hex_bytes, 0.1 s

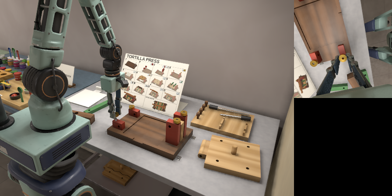R -143 542 923, 0 100 1, -53 1 -85, 27. Base. Camera 1500, 0 45 89, 100 0 0

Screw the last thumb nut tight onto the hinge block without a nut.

800800814800800800FFF800800800
